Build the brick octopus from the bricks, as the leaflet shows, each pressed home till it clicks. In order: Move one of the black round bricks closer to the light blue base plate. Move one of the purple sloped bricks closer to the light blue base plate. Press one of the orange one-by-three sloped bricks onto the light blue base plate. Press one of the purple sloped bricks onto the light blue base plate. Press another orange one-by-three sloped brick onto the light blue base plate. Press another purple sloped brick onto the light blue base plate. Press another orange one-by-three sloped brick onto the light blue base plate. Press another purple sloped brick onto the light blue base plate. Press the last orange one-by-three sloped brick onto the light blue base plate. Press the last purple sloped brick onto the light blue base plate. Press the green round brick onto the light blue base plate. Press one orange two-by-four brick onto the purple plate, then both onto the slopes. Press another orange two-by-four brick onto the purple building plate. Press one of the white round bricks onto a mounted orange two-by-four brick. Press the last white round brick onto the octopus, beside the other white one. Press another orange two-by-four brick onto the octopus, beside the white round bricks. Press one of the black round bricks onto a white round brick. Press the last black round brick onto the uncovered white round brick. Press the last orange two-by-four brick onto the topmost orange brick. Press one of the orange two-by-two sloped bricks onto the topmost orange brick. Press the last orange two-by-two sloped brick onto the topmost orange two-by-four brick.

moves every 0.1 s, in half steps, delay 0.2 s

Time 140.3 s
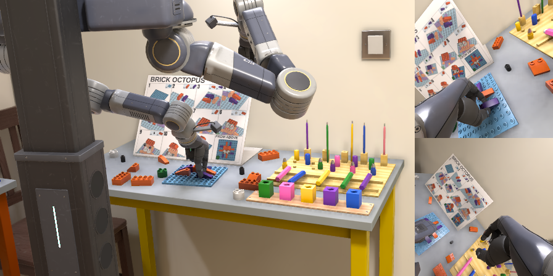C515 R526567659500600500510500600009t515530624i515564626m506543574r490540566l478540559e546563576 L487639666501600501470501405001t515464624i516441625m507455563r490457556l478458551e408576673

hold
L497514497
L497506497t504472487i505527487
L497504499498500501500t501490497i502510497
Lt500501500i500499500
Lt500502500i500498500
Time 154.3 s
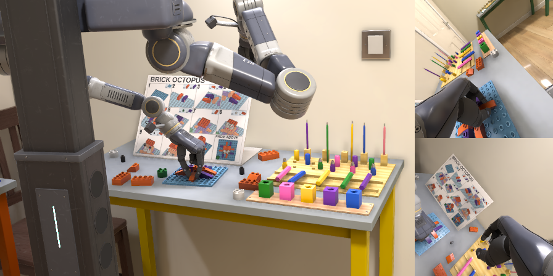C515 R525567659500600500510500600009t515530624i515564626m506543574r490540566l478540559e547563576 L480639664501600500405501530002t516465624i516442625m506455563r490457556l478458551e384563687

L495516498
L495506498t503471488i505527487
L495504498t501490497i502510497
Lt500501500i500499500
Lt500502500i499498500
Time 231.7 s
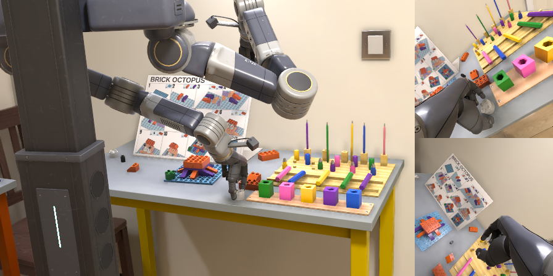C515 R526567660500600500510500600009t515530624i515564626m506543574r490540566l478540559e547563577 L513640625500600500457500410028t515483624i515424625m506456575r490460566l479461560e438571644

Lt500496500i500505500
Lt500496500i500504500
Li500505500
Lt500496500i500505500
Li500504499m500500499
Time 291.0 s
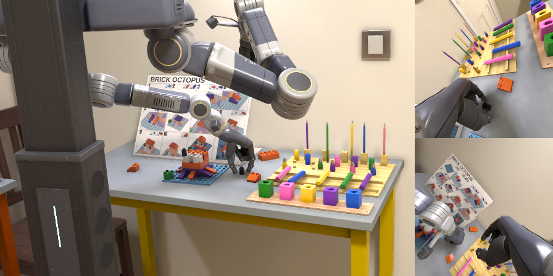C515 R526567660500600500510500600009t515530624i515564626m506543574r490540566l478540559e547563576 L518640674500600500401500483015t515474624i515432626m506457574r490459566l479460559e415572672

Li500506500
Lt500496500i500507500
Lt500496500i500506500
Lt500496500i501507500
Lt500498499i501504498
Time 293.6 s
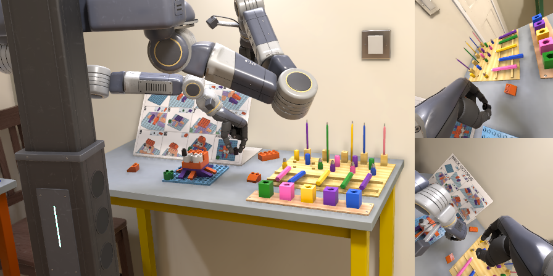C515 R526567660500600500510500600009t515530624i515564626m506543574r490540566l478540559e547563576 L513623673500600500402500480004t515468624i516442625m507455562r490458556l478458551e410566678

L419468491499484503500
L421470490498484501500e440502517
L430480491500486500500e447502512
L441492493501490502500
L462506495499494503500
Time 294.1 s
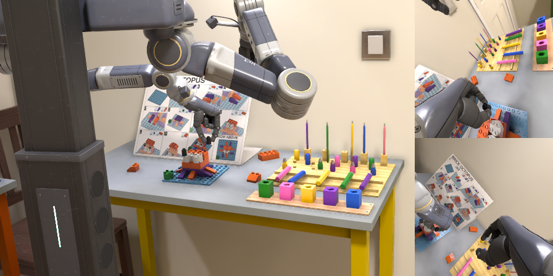C515 R526567660500600500510500600009t515530624i515564626m506543574r490540566l478540559e546563576 L492613671501600500406501466004t515468624i516442625m507455562r490458556l478458551e393566685

L481516496
L492512497
hold
L497500499
hold
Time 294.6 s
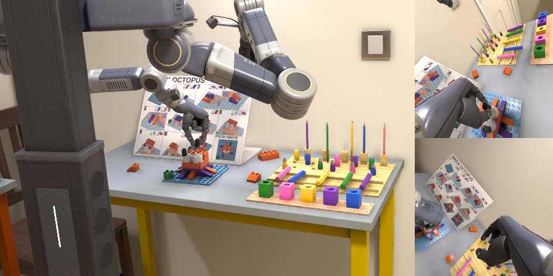C515 R526567660500600500510500600009t515530624i515564626m506543574r490540566l478540559e546564576 L485615671500600500407500462004t515468624i516442625m507455562r490458556l478458551e385568685

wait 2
L499506498
L499512498
L497514499500498500500
L497514499
L497514499
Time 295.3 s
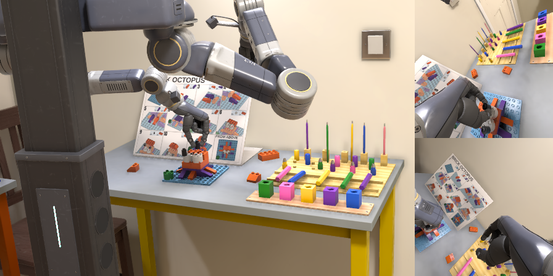C515 R526567660500600500510500600009t515530624i515564626m506543574r490540566l478540559e546563576 L485617671500600500407500462004t515468624i516442625m507455562r490458556l478458551e385569685

L497516499
L497514499
L497510499
L497506499
hold
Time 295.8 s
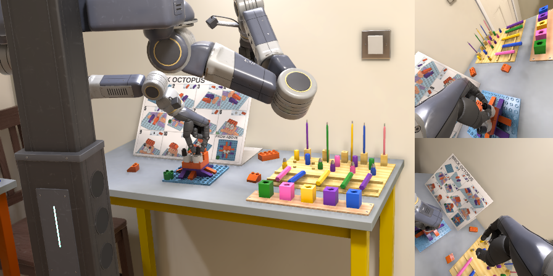C515 R526567660500600500510500600009t515530624i515564626m506543574r490540566l478540559e546563576 L485621671499600500408499462004t515468624i516442625m507455562r490458556l478458551e385571683

L500500500
L500500500
hold
L499500496
L496500495
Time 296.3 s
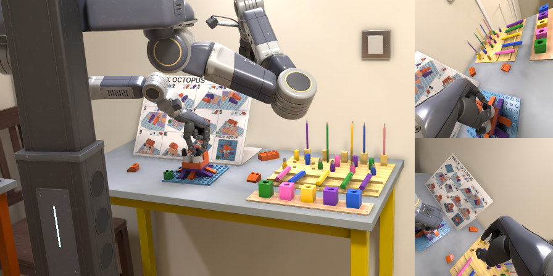C515 R526567660500600500510500600009t515530624i515564626m506543574r490540566l478540559e546563576 L486622671499600500408499462004t515468624i516442625m507455562r490458556l478458551e385572683

hold
L495498498
L494500500
L496500501
L499500503e500494504
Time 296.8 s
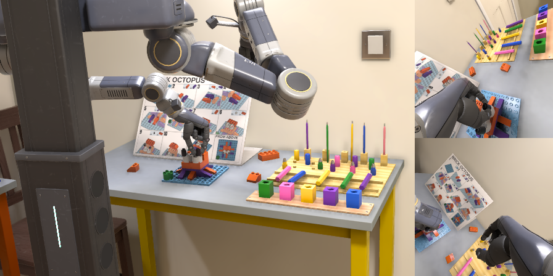C515 R526567660500600500510500600009t515530624i515564626m506543574r490540566l478540559e546563576 L485622670500600500408500462004t515468624i516442625m507455562r490458556l478458551e385572683

L501500502e501494504
L503500501e503498501
L501500497e502500499
L496500495e497502499
Le497502499
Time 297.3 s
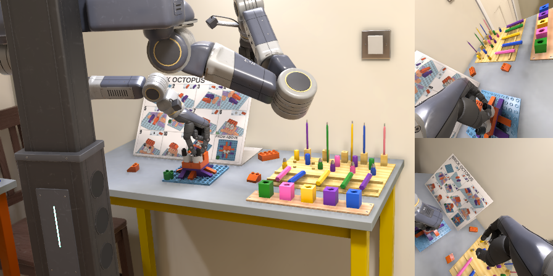C515 R526567660500600500510500600009t515530624i515564626m506543574r490540566l478540559e547563576 L486622671500600500408500462004t516468624i516442625m507455562r490458556l478458551e385571683

hold
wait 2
Lt501487496i502513496m500500501r500499500
L497502499t501481494i503518493
L497504499t502481494i504519493
L497508499
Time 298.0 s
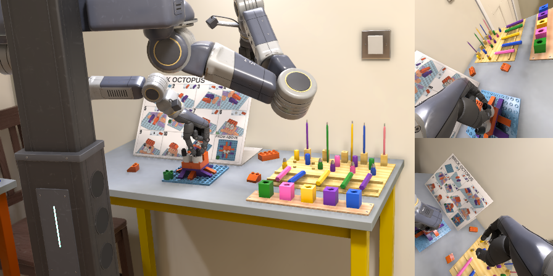C515 R526567660500600500510500600009t515530624i515564626m506543574r490540566l478540559e546563576 L485622671500600500408500462004t516468624i516442625m507455562r490458556l478458551e385571683

L497510499i503520492
L497510499
L499514496500500500500
L499516496t505481494m500500499
hold
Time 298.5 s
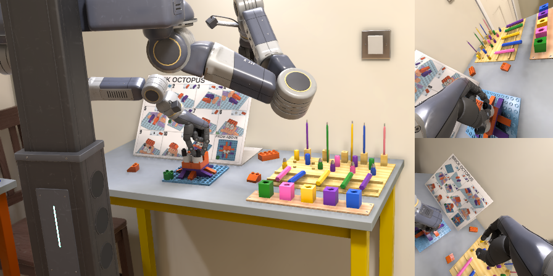C515 R526567660500600500509500600009t515530624i515564626m506543574r490540566l478540559e546563576 L485623671500600500408500462003t514467624i521444626m507455563r490457556l478458551e385572683

Lt506481493
hold
Lt507481493
L497512497
L497506497
L497500497t506485496i498515494
L497500497t502495499i499505498
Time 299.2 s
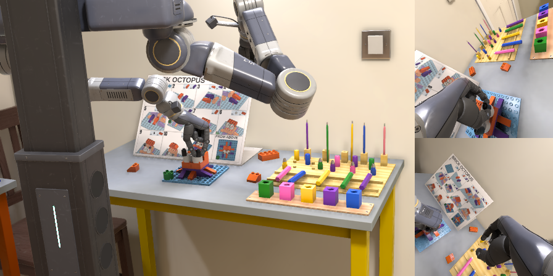C515 R526567660500600500510500600009t515530624i515564626m506543574r490540566l478540559e546564576 L485623671500600500408500462003t514467623i521444625m507455562r490457556l478458551e385572683

Lt500501500i501500500
Lt500502500i502498500
Lt500503500i501497500
Lt500504500i500497500
Li497493500m500501505r500502503l501502504
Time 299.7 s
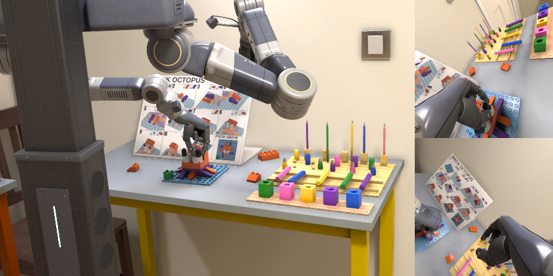C515 R526567660500600500510500600009t515530624i515564626m506543574r490540566l478540559e546563576 L485623671500600500408500462006t514470624i522442626m507455562r490457556l478458551e385572683

Lt501501500m500502507r500503504l500501503
Li496496500m499501508r500502507l501502506
Lm499500506l500500503
Li497499500m500500505r500500504l500500503
L499494498m500500503l500500502
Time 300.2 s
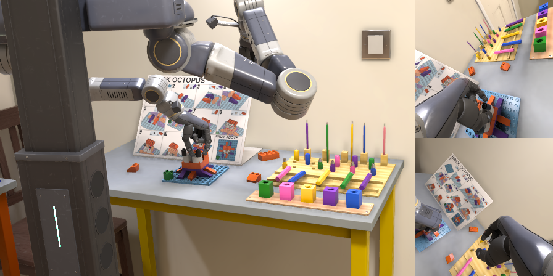C515 R526567660500600500510500600009t515530624i515564626m506543574r490540566l478540559e546563576 L485623671500600500408500462012t515473624i518435626m507457569r490460561l478460555e385572683

L499490498r500500502
L497482499
L497474499l501500501e502484510
L498468501
L497466499
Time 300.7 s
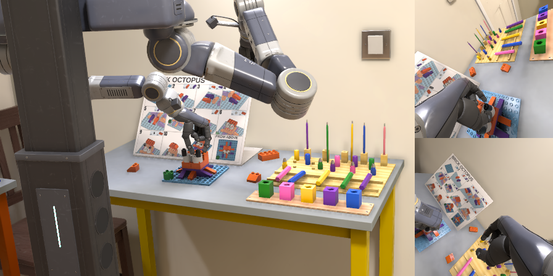C515 R526567660500600500510500600009t515530624i515564626m506543574r490540566l478540559e546563576 L485621670500600500408500462012t515472624i516434626m506457574r490460565l478461558e385571683

L497470499
L497480497
L499488498
hold
hold
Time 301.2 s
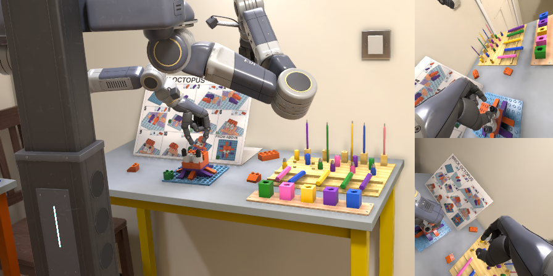C515 R526567660500600500510500600009t515530624i515564626m506543574r490540566l478540559e547563576 L485614671500600500408500462012t515472624i516434626m506457574r490460566l479461559e386568685

hold
R507500508500496500500t500492500i499508500 L496480500
R519504516500492500500t500488500i499512500 L492458501
R529526525500488500500t500489500i500511500e495512504 L484436504e493468516
R535548534500486500500e488524502 L474424506500498500500e486460520
R538564537500484500500e486532508 L455420511e468462517
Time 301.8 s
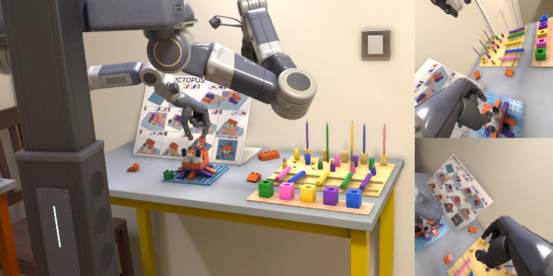C515 R528568662500600500506500600019t515523625i515571626m506543574r490540566l478540559e547564577 L485609671500600500408500462012t515472624i516434626m506457574r490460566l479461559e386566686

R539570539501482497500e485534512 L437424516500496500500e450468515
R537572541501480497500e487530516 L424434519500494500500e435476510
R536572542502480499500e489524521 L414446522500494500500e423484502
R532574543502480499500 L407458525500494500500e416488494
R529572547502478499500 L405466526498494501500e407494487
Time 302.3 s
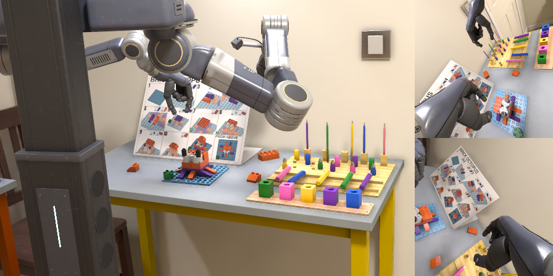C515 R538583671500600500492500600027t515517625i515577626m506543574r490540566l478540559e543571580 L474590674500600500409500459012t515472624i516433626m506457574r490460566l479461559e375556690

R520568552499476498500 L403470527498492501500e408498478
R508562559501474497500 L403472527500492500500e407500470
R494558567502478499500 L403472527500492500500
R484554570502486499500 L403472527499492503500
R480556570 L403474527499492503500
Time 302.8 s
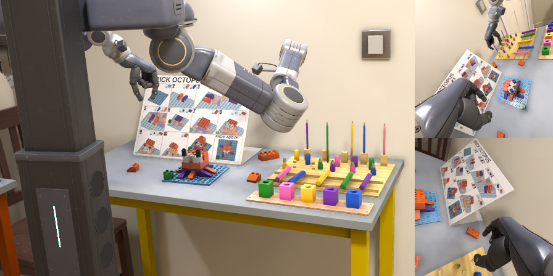C515 R546604685500600499471501596028t515517625i515577626m506543574r490540566l478540559e542575591 L448580681501600500412501453012t515472624i516433626m506457574r490460566l479461559e349555685

R480558566 L403474527500492500500e424504443
R483556551 L402472525500492500500e429502439
R490550534 L404472524500494500500e438502438
R494538517 L405472526500494500500
R498528505 L405472526501492502500
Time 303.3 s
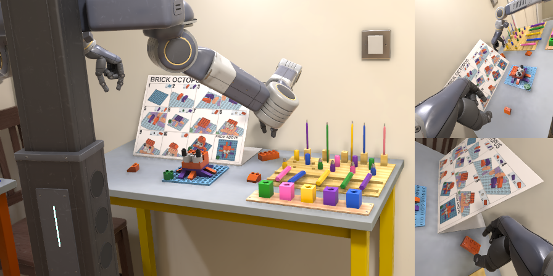C515 R542622706500600499462500592028t515517625i515577626m506543574r490540566l478540559e539576607 L419572690501600500416501446012t515472624i516433626m506457574r490460566l479461559e327557670

R500514500 L405474526499492503500
L405476526498492501500
R499498498 L403480527500492500500e471502447
L405486526500494500500e474500450
L418498521501494502500
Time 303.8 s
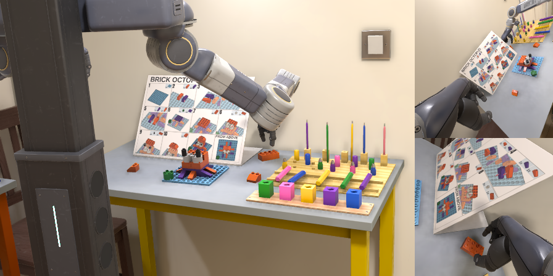C515 R541629708500600500462500593028t515517625i515577626m506543574r490540566l478540559e537578610 L392564697500600500420500440012t515472624i516433626m506457574r490460566l479461559e315559653

L436510516
L461520511
L482522505500498500500
L494514500
hold
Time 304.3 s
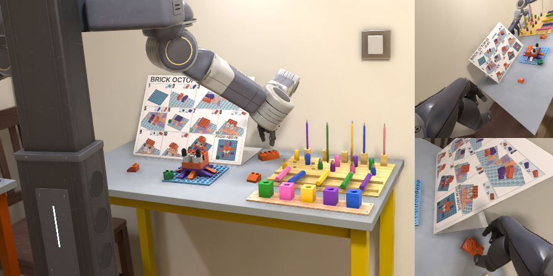C515 R541629708500600500462500593028t515517625i515577626m506543574r490540566l478540559e537578610 L373565703500600500422500437012t515472624i516433626m506457574r490460566l479461559e311562642

hold
hold
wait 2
L503500497
hold
R501498497
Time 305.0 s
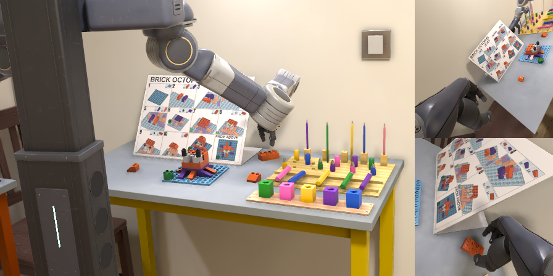C515 R541629708500600500462500593028t515517625i515577626m506543574r490540566l478540559e537578610 L372567703500600500423500436012t515472624i516433626m506457574r490460566l479461559e312564641

hold
hold
R500514500500502500500
R502528499
R501532497
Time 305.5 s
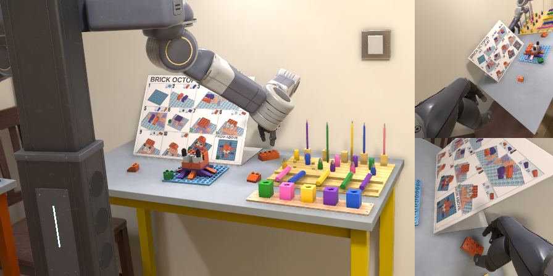C515 R541629708500600500462500593028t515517625i515577626m506543574r490540566l478540559e537578610 L372567703500600500423500436012t515472624i516433626m506457574r490460566l479461559e312564641

R500530500
R499528498
R499524498e497502503
R499516498
R499510498
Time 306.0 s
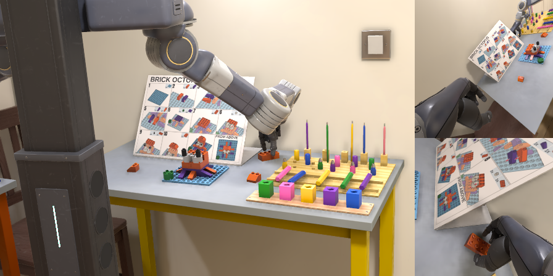C515 R541638708500600500463500593028t515517625i515577626m506543574r490540566l478540559e534581611 L372567703500600500423500436012t515472624i516433626m506457574r490460566l479461559e312564641

R499506498
hold
hold
Rt501505500i500495500
Rt501506500i500494500
Rt500506500i500494500
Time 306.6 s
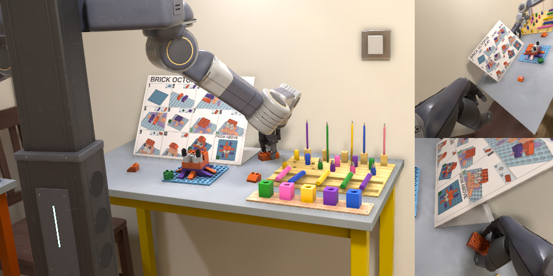C515 R541640708500600500463500593027t515517625i515576626m506543574r490540566l478540559e534581611 L372567703500600500423500436012t515472624i516433626m506457574r490460566l479461559e312564641

Rt500505500i500494500
Rt500504500i500494500
Rt500504500i500494500
Rt500504499i500495499
Rt500510498i501489497m500500498r500500498l501500498
Rt501517495i502483494m500500497r500500497
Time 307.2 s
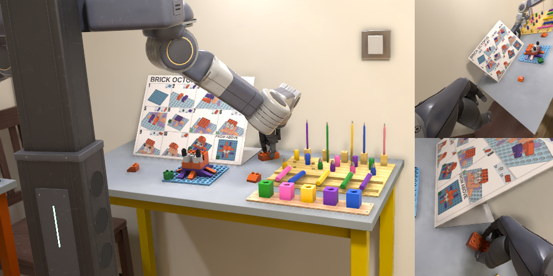C515 R541640708500600500463500593016t515525625i515568626m506543574r490540566l478540559e534581611 L372567703500600500423500436012t515472624i516433626m506457574r490460566l479461559e312564641

Rt501518495m500500497r500500497l501500497
Rt502520495i503483495m500500497r500500497
Rt502519495m500500497r500500497l500500498
Rm500500497r500500497l500500498
Ri502482495m500500497r500500497l500500498
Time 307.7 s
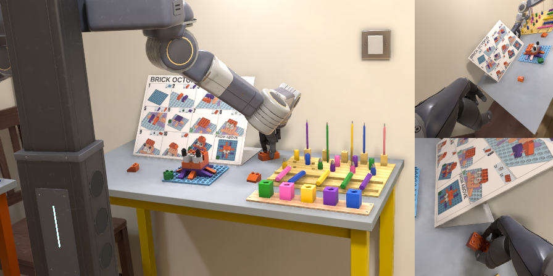C515 R541640708500600500463500593014t515526624i515567625m506543571r490540563l479540556e534581611 L372567703500600500423500436012t515472624i516433626m506457574r490460566l479461559e312564641

hold
Rm500500497r500501497l500501498
R499492498
R499484498m500500497l500501498
R501476497
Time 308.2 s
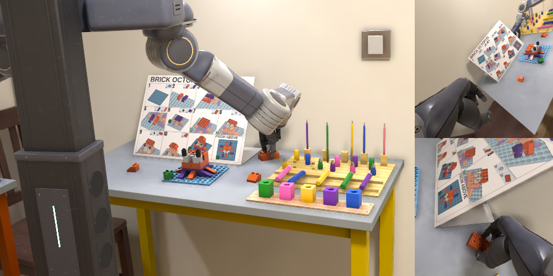C515 R541640708500600500463500593014t515526624i516567626m506543566r490540559l479540553e534581611 L372567703500600500423500436012t515472624i516433626m506457574r490460566l479461559e312564641

R501472497m500501498r499501499l500501499
R499468498
R497462497500502500500
R495458487500504500500m500501500r500502499
R491458471500506500500
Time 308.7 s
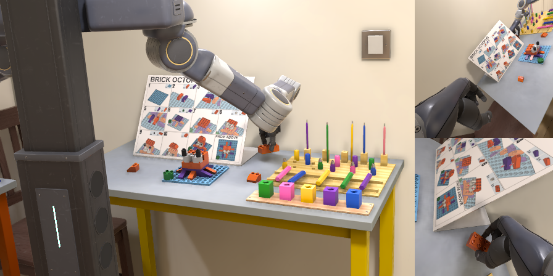C515 R541633708500600500463500593014t515526624i516567626m506544563r490542556l478542551e535580610 L372567703500600500423500436012t515472624i516433626m506457574r490460566l479461559e312564641

R477468447498512501500e505510442
R462480425498522501500e492526419
R448486421500528500500e476538417 L499498496
R439484431501530502500
R433478449501532502500
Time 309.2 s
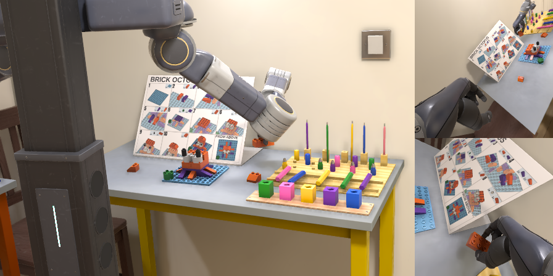C515 R535624695500600500476500597015t515526624i516567626m506545563r490543556l478542551e536582597 L372567703500600500423500436012t515472624i516433626m506457574r490460566l479461559e312564641

R427472466500532500500
R422466481498532501500
R418462489498532501500
R413464491498530501500
R409466492498530501500e486512548
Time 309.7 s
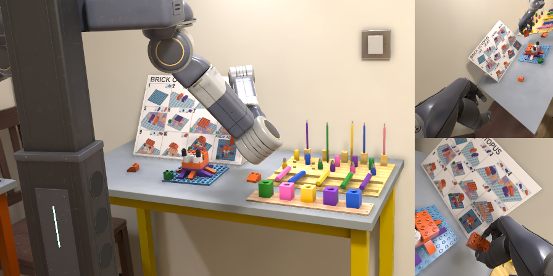C515 R516617685500600500507500600015t515526624i516567626m506545563r490543556l478542551e526593586 L372567703500600500423500436012t515472624i516433626m506457574r490460566l479461559e312564641

R407470493500528500500e487508561
R407478493500526500500e480508566
R420496492500522500500e476510554
R437512492500516500500e475510535
R464522495498510501500
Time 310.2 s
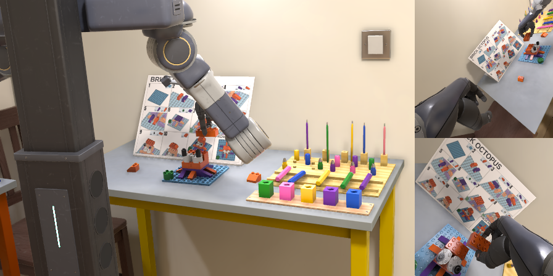C515 R490609683500600500533500594015t515526624i516567626m506545563r490543556l478542551e521596599 L372567703500600500423500436012t515472624i516433626m506457574r490460566l479461559e312564641

R485526495
R497518497
hold
hold
hold
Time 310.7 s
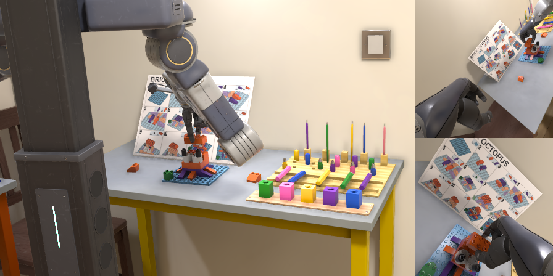C515 R483614682500600499539501592015t515526624i516567626m506545563r490543556l478542551e516599602 L372567703500600500423500436012t515472624i516433626m506457574r490460566l479461559e312564641

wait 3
R504498499
hold
R501500497
hold
hold
R501506497502502499500
R501514497
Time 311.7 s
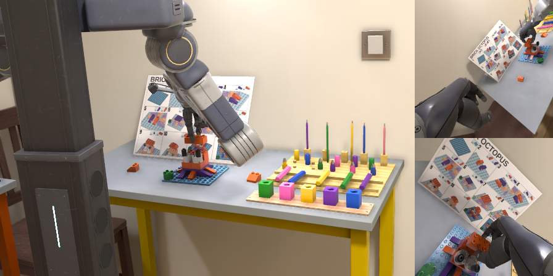C515 R483614682500600499539501592015t515526624i516567626m506545563r490543556l478542551e516599602 L372567703500600500423500436012t515472624i516433626m506457574r490460566l479461559e312564641

R501516497
R501514497
R502516499
R502518499
R501514497
